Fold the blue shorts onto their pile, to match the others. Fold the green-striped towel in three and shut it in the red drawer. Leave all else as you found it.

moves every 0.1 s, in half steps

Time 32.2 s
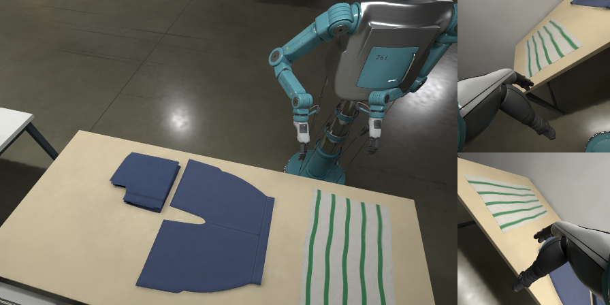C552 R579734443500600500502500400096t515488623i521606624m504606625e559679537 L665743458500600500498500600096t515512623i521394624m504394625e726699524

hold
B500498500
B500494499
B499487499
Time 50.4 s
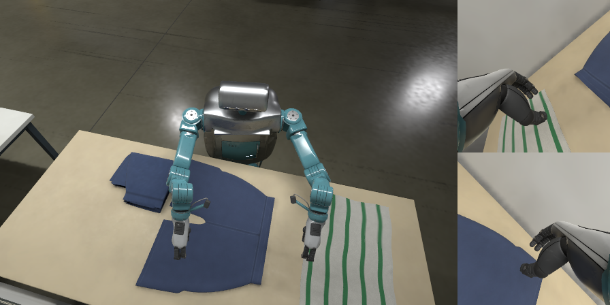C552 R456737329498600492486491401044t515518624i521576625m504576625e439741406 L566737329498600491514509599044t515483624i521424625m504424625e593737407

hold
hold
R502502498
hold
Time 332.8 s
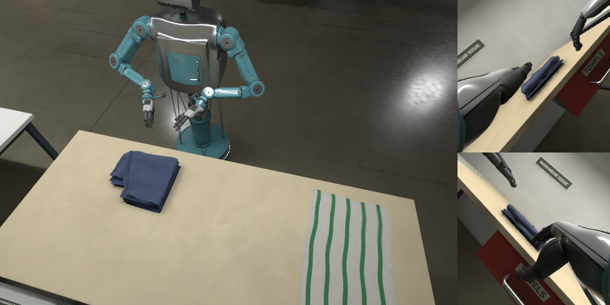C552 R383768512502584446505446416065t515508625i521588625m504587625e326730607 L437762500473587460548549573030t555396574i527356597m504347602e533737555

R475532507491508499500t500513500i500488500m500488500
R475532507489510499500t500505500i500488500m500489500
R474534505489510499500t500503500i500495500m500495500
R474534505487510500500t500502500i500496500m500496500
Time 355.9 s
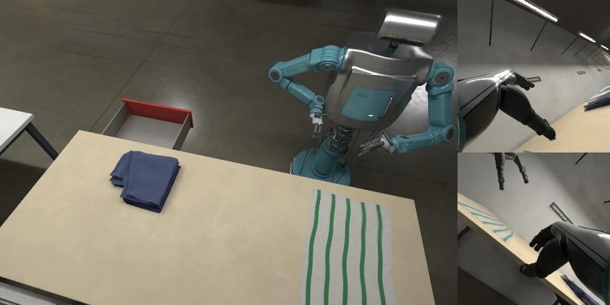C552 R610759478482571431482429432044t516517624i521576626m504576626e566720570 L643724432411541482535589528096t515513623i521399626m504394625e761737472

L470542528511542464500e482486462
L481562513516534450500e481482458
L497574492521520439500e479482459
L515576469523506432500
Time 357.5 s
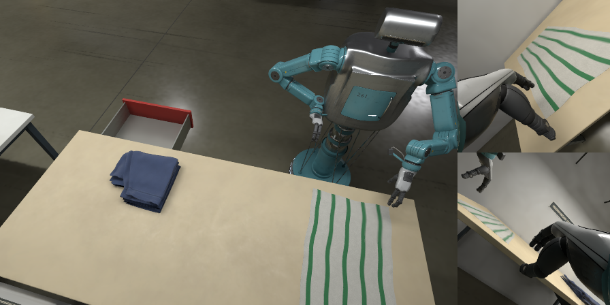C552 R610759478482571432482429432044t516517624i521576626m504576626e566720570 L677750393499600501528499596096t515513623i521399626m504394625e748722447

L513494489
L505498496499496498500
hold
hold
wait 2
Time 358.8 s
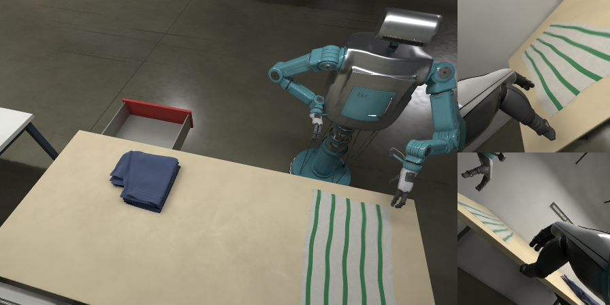C552 R610759478482571432482429432044t516517624i521576626m504576626e567720570 L678750392500600500524500597096t515513623i521399626m504394625e747722447

R515492484492490494500
R527486474487484492500
R538480463483480489500
R548476455482474485500e506518481
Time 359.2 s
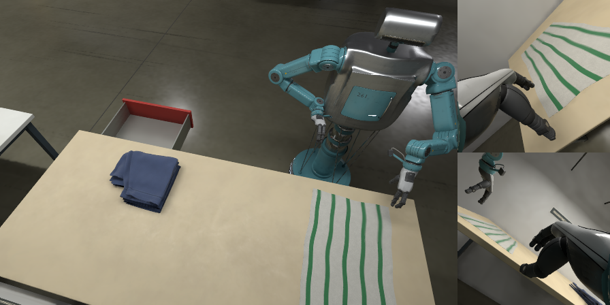C552 R616756473493565424484424436044t516517624i521576626m504576626e567722567 L678750392500600500524500597096t515513623i521399626m504394625e747722447

R557474452481466483500e505518477
R566472453479458482500e502520470
R575472454481452483500e502522463
R580474457486448486500e502524457
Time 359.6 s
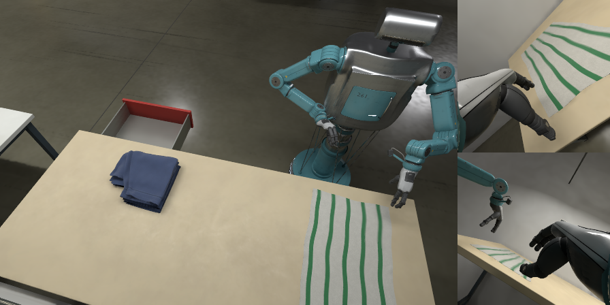C552 R628750464518554418491418443044t516517624i521576626m504576626e568727561 L678750392500600500524500597096t515513623i521399626m504394625e747722447

R582480462492446488500e502522451 L500498500
R580492467499444492500e501522444
R574504469508442499500e501518438
R563516469515446507500e500516434
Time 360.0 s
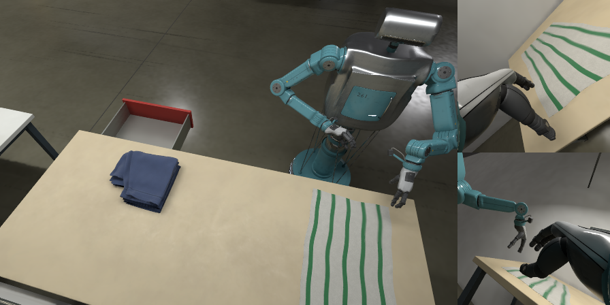C552 R649748456556550434510417445044t516517624i521576626m504576626e569732550 L678750392500600500524500597096t515513623i521399626m504394625e747722447

R548526468524452515500e500512428
R532536463531460521500e501510425
R512542457537470525500e500504423
R490546448541484532500e502500421
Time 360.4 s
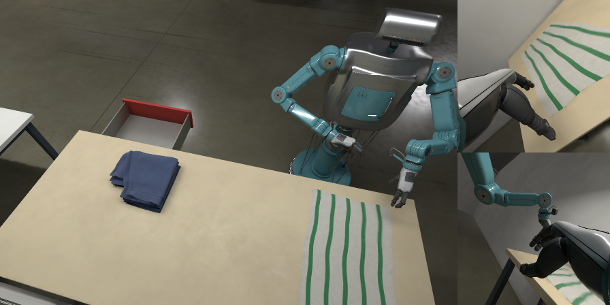C552 R656756449563569464537432436044t516517624i521576626m504576626e569734535 L678750392500600500524500597096t515513623i521399626m504394625e747722447

R470542441542496536500e502494423
R451536435543510538500e503490425
R437524431541522538500e504486427
R426512429539532537500e505484430
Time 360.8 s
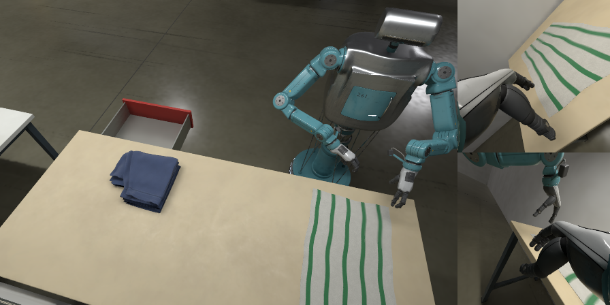C552 R646764437540590486547467418044t516517624i521576626m504576626e570732518 L678750392500600500524500597096t515513623i521399626m504394625e747722447

R419498429533540533500e506480432
R417486434526546531500e506476439
R417476440521550529500e505474443
R420468448515550524500e505474447
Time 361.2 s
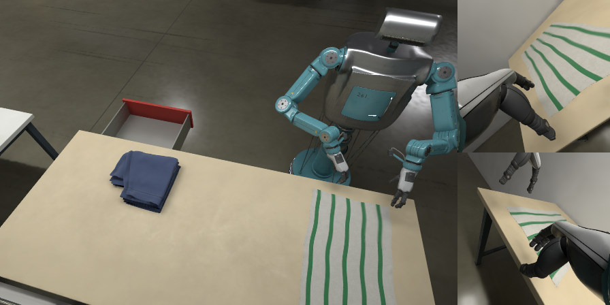C552 R628762423517599497522493403044t516517624i521576626m504576626e571727505 L678750392500600500524500597096t515513623i521399626m504394625e747722447

R427464456511548519500e505476454
R436462463508546516500e505476460
R445462471505540513500e505478466
R457466479502532512500e505482473
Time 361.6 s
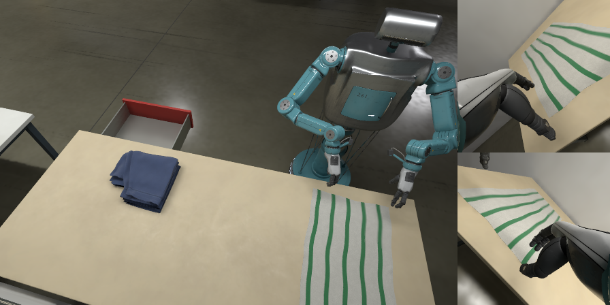C552 R613754415505600500489500401044t516517624i521576626m504576626e571722497 L678750392500600500524500597096t515513623i521399626m504394625e747722447

R467474486501526508500e503486480
R480482490500518506500
R490490495
hold
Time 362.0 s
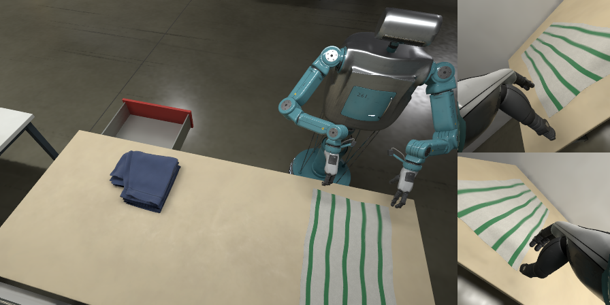C552 R608750412500600500476500403044t516517624i521576626m504576626e572720494 L678750392500600500524500597096t515513623i521399626m504394625e747722447

R498500501500500500500
hold
hold
R501506497 L499506498t500496501i500502500m500505500
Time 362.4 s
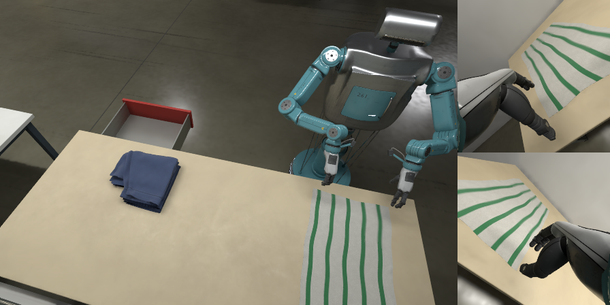C552 R608750412500600500476500403044t516517624i521576626m504576626e572720494 L678750392500600500524500597096t515513623i521399626m504394625e747722447

R501512496 L500510494t500490502i500507500m500510500
R500516494 L499516492t500489501i500508499m500512500
R497518492 L499516492t500487500m500512500
R497520492 L499518492t500489500i500507499m500512500
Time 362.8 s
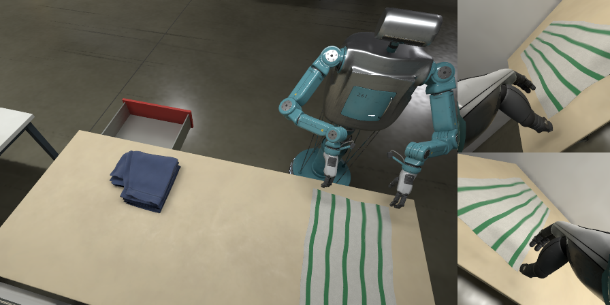C552 R608753411500600500476500403044t516517624i521576626m504576626e573721494 L678753391500600500524500597077t515500625i521408625m504407625e747723447

R498520494 L499520490t500489500i500511500m500512500
R499522492 L499524490t500488500i500513500m500512500
R499524492 L499526490t500489500i500510500m500505500
R499526492 L499526492t500497500m500505500
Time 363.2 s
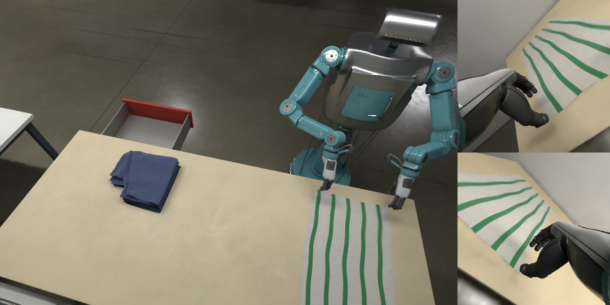C552 R608758410500600500476500403044t516517624i521576626m504576626e574722494 L677757389500600500524500597050t515486625i521421625m504421625e746724448

R500526494 L499526492t500498500
R498528494 L499526492t500498500i500502500m500502500
R499528496 L499526492t501489498i500508499m500504499
R499528496 L500528494t500499500i500501500m500501500e501502502
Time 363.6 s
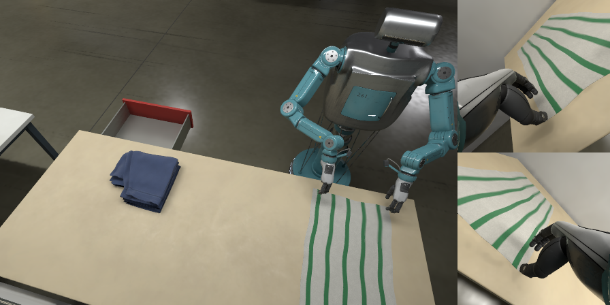C552 R607763408500600500476500403044t516517624i521576626m504576626e575724495 L677763387500600500524500597042t515481624i521426625m504424625e745725449

R499526498 L499528496498500501500t500501500i500498500
R499526498 L499526498
R499526498 L500526500
R500524500 L500524500
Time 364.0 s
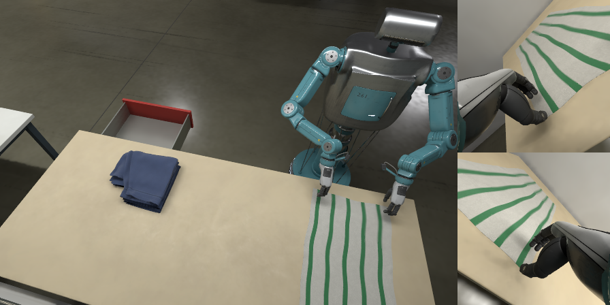C552 R607769408500600500476500403044t516517624i521576626m504576626e576725495 L677769386500600500524500597043t515482624i521424625m504424625e745726450

R500522500 L500522500
R502520499 L500520500
R500520500 L500518500
R500516500 L500516500
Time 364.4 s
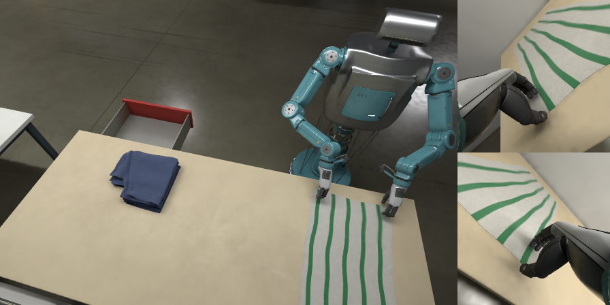C552 R607773408500600500476500403044t516517624i521576626m504576626e577727496 L677773386500600500524500597043t515482624i521424625m504424625e744727451

R500514500 L500514500
R500512500 L500514500
R500510500t499503500i500498500m500498500 L500510500t500499500i500502500m500501500
R501506502t500505500i500496500m500498500 L501506502t500496500
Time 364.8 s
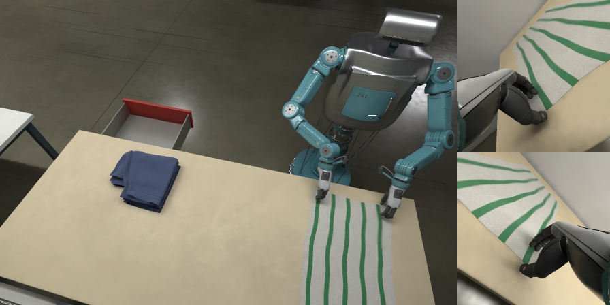C552 R607775408500600500476500403043t515517624i521575626m504576625e578727496 L677776386500600500524500597043t515482624i521424625m504424625e744728452

R500506506t500502500i500497500m500498500 L501504504t500498500m500502500
Rt500503500i500496499 L502504506t500495500i500503500
R500506506t500511498i499491498m500496499 L502504506t501487498i500509499m500505499
R500506506t500503500i500497500m500496500 L502504506t502477494i500515497m500508498
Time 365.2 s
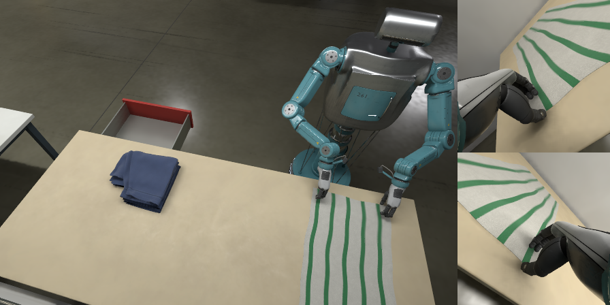C552 R607776408500600499476499403034t515523624i521570625m504573625e578728497 L677776387500600499524501597033t515476624i521428625m504427625e744728452

R500506506t500507499i500496500m500497500 Lt503470490i500521494m500512497
R500504506t501516496i500489498m500494499 L501502504i500517495m500510498
R501506508t503528490i499481494m501490497 L501500504t501489497i500509498m500507499
Rt503525490i499482493m501490497 L502500506t500495499i499506499
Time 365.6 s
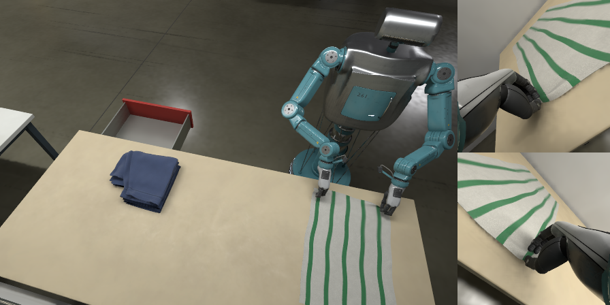C552 R608776409500600499476500403014t516535621i521562624m504567624e577728498 L677776388500600500524500597001t517456619i521442622m504439622e745729453

R502502506t502515494i500488496m500492499 L502500506t499497500i499506499m500502501
R502500506t501511496i500490497 L501500504t499499500i500505499
R502500506t501512495i500488496m500496499 L501500504t499501501i500504499
R499502504t501512496i499488496m500496500 L501500504t499502502i500503500m500500501
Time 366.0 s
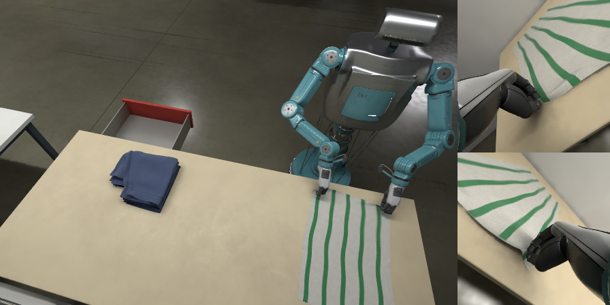C552 R608776411500600500476500403000t517544620i521557623m504558622e577728498 L678776389500600500524500597000t517457620i521442623m504441623e746729453

R499502504t501513495i499486496 L501500504t499500501i500504500m500501501
R502502506t501517493i499484494m500495499 L501502504t501489496i499509497m500504499
R502504506t501519492i499482493m500494498 L500502506t503478489i499516493m500509497
R502504506t501520491m500494498 L500502506t503478489i499516493
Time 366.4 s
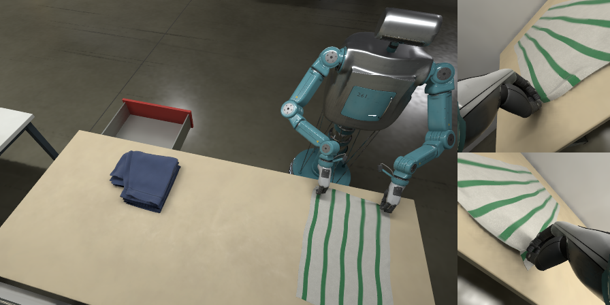C552 R608776411500600500476500403000t517544621i522557624m504556623e577728499 L678776390500600499524501597000t516458622i521444624m504444623e746729453

Rt502520490i497481492m500494498e494496500 L501502504t503478489i499517493
R499504504t502520490m501493498 Lt503477489m501505498
Rt502521490i497481492 Li500518493
Li501519492m500505498
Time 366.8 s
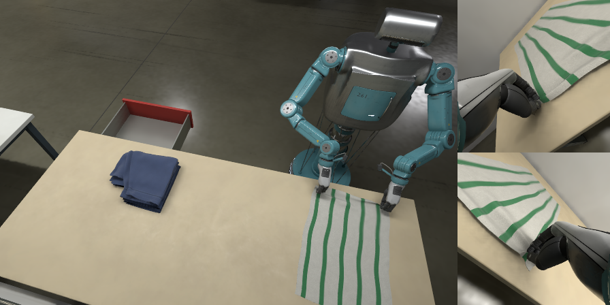C552 R608776412500600500476500403000t515544621i522556625m505554623e576728499 L678776391500600500524501597000t515457622i519443624m505447623e747730454

Rt503522489i498480491m500493497 L502502499t504476489m500506498
Rt503522489i494484493m500492497 Lt504476488
Lt505475488i503520492
R496504499i499482491 Lm500506497
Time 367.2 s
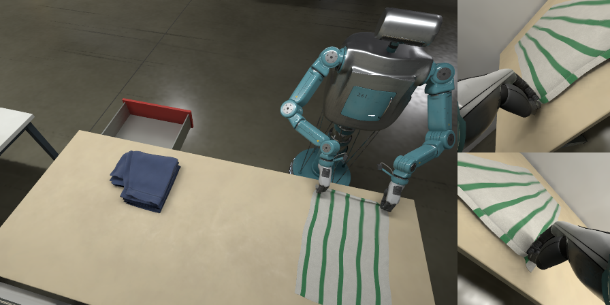C552 R609776412501600500476500403000t512545621i519553624m504554624e576728499 L678776391499600500525501597000t514457622i517444624m504447623e747730454

Rt506522489
R494500500 L504500499i503520491
R496496499i499482491m500491496 L504496499t505474487m501506497
R496490499 L504488499
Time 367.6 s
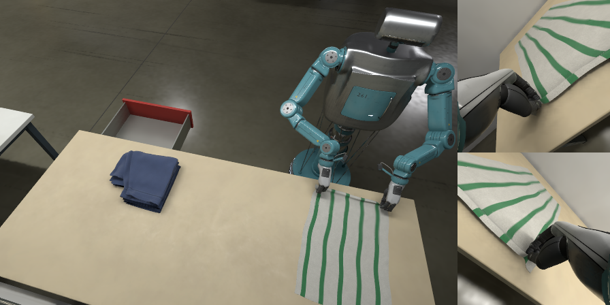C552 R609775412500600500476500403000t513545621i521552624m504555624e576728499 L678775391500600500524500597000t515458622i520444625m504448623e747729454

R497482499t506523489 L501482497
R498474501 L501476497
R498472501i498481491 L502470499m500507497
R497468499t506523488 L502466499
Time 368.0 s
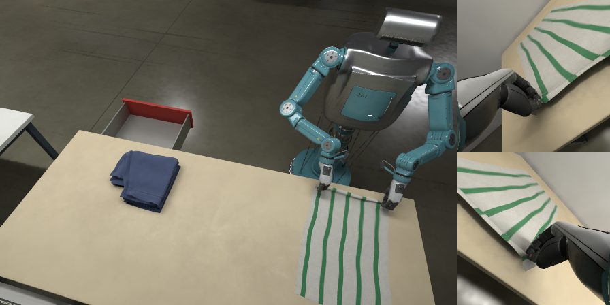C552 R609771412500600500476500403000t513546621i522553625m503555625e575727498 L678770391500600500524500597000t516457622i520444625m504448623e747728453

R497468499m502490495 L500468500i499521491
R500478500t505523488 L500480500t503474487
R500492500m501490495
Lt503473487
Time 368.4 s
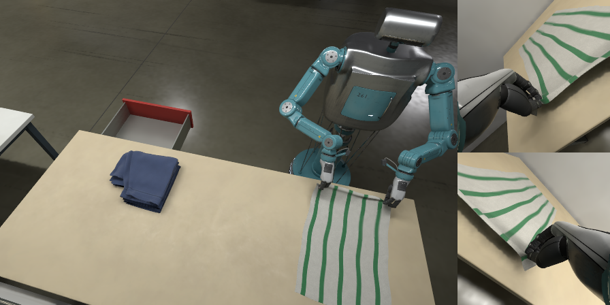C552 R608766412500600500476500403000t514546621i523552625m505555625e574725498 L678766391500600500524500597000t516457622i523446625m504448623e747727452

hold
Lm501507496
Li496521490m501508496
R499500504 L501500502
R501502510 L501502510
R501504515 L504502518t503473486i496520490e512498504
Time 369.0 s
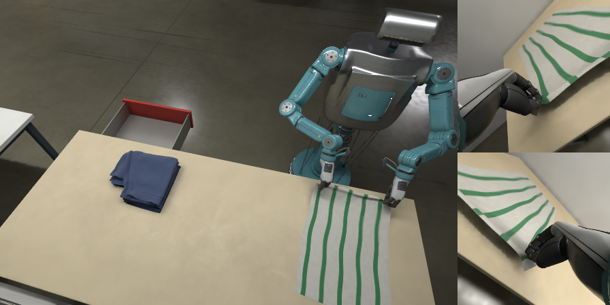C552 R609766413500600500476500403000t514546621i523552625m504554625e574726498 L678766392500600500524500597000t516456623i524446625m504448624e748727452

R502504518 L505502521
R502502523 L506504523
R501504525 L506506528i498521490
R501504527i496481490 L506506530
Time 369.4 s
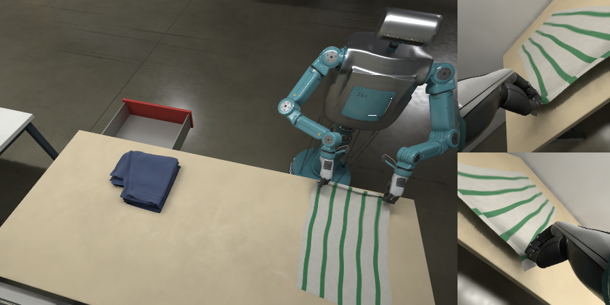C552 R609767417500600500476500403000t514546621i523552625m504554625e573726501 L679767397500600499525501597000t515456623i521445625m504449623e750728454

R504504528 L507506531
R503506531 L508506533
R503506533 L508504535
R504504535 L509504537
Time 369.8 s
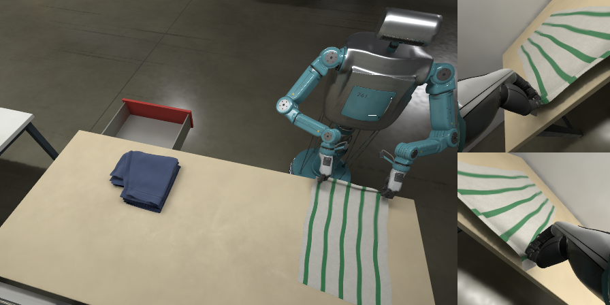C552 R610768424500600500476500403000t514546621i523552625m504554625e571728506 L680768404500600500524501597000t514456623i520445625m504449623e753730457

R505502537 L510502539
R505500537 L510502539
R502500535 L510502539
R502500535e486498520 L510502539
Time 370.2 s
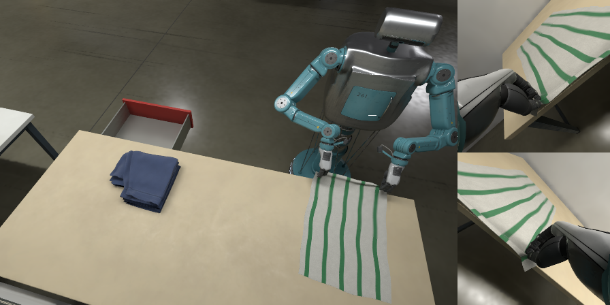C552 R612768431500600500476500403000t514546621i523552625m504554625e569729511 L681768412499600499524501597000t514456623i520445625m504449623e756732460

R504502535e487498517 L509502537
R504502535 L509502537
R503500533 L510500535
R503500531 L510500535e514500510
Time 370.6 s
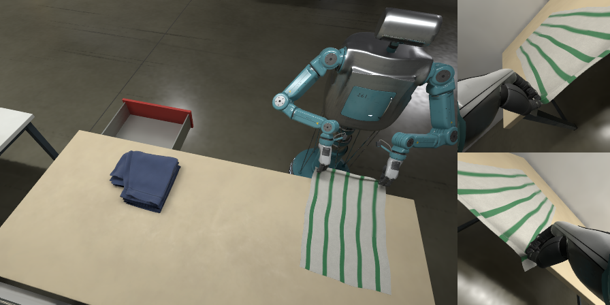C552 R613768438500600500476500403000t514546621i523552625m504554625e567729515 L683768419499600499525501597000t514456623i520445625m504449623e759733464

R502500529 L509502531
R502500529 L508502529
R501500525 L508502527
R500500523 L507500525
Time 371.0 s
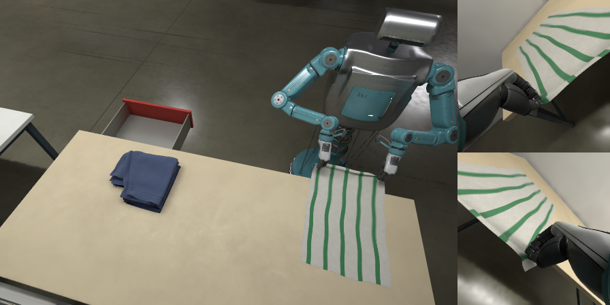C552 R614768444500600500476500403000t514546621i523552625m504554625e566729518 L684768426499600500524501597000t514456623i520445625m504449623e761734466

R500502519 L507500521
R501500515 L506502517
R499500509
hold
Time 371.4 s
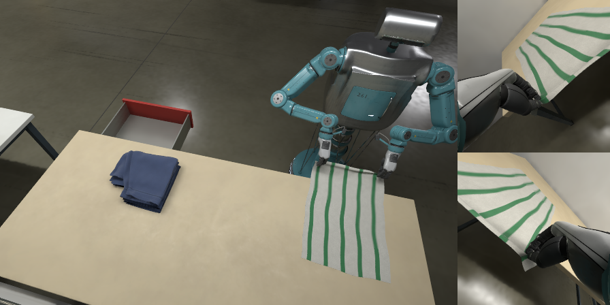C552 R614768447500600500476500403000t514546621i523552625m504554625e565729520 L685768429499600500524501597000t514456623i520445625m504449623e762734468

hold
hold
hold
R496492495 L501490496
R492482490 L499480490
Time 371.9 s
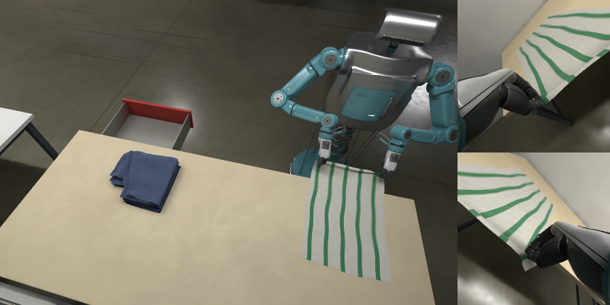C552 R614767447500600500476500403000t514546621i523552625m504554625e565729520 L684767429499600500524501597000t514456623i520445625m504449623e762734467

R491474486 L497476486
R490472484 L497474484
R491470482 L495470480
R490468478 L495468479
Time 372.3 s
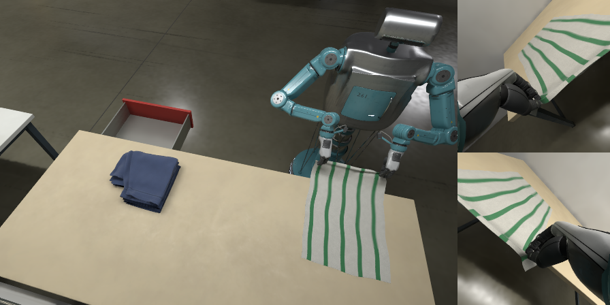C552 R613762444500600500476500403000t514546621i523552625m504554625e565727517 L683762426499600500525501597000t514456623i520445625m504449623e759733464

R489466476 L493468475
R489466474 L492466473
R487464469 L493464469
R485464465e497480467 L492464465e484480467
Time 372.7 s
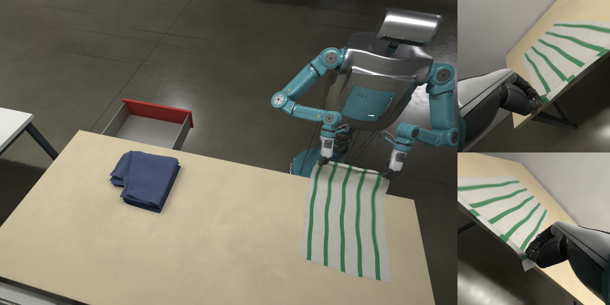C552 R611754438500600500476500403000t514546621i523552625m504554625e565725512 L681754420499600500524500597000t514456623i520445625m504449623e755731459

R485466463 L490466461
R486468460 L490468459
R485470457 L489470457
R483472453 L488472453
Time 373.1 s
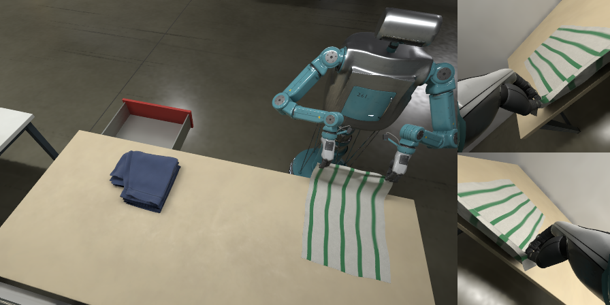C552 R608748430500600500476500403000t514546621i523552625m504554625e565722505 L679748412500600500524500597000t514456623i520445625m504449623e751727453

R483476451 L488478449
R482482449 L488484449
R482488449 L488488447
R482492449 L488492447
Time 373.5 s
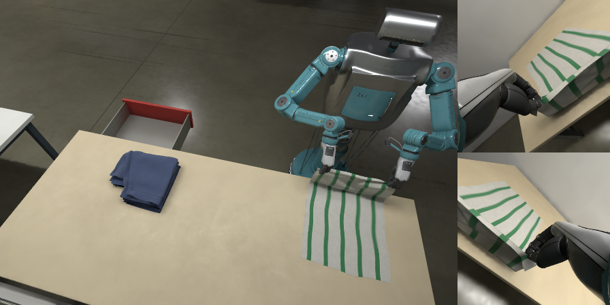C552 R605745419500600500476501403000t514546621i523552625m504554625e567719498 L675744401500600500524500597000t514456623i520445625m504449623e746724448

R482494449 L488496449
R483496451 L489498451
R483500453 L488500453
R485504457 L488504455
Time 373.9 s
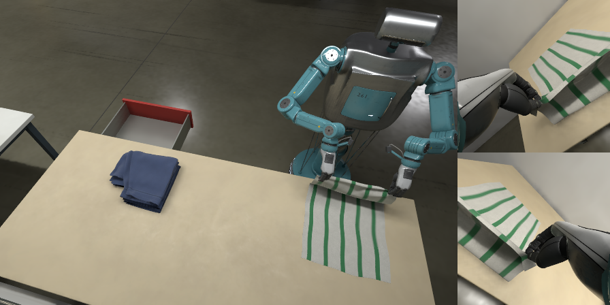C552 R602744409500600501476501403000t514546621i523552625m504554625e570717493 L672744391500600500524500597000t514456623i520445625m504449623e741721445

R485508459 L489506457
R487510462 L492510460
R486510467 L494512464
R487512469 L493512469
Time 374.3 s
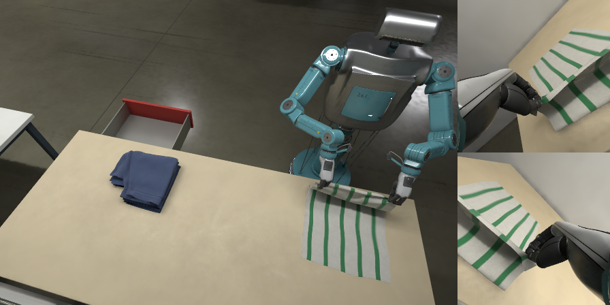C552 R600746402500600500476501403000t514546621i523552625m504554625e573716489 L670746384500600500524500597000t514456623i520445625m504449623e737719443

R488512472 L494512472
R490512478 L496512476
R493506487 L499508485
R496502495
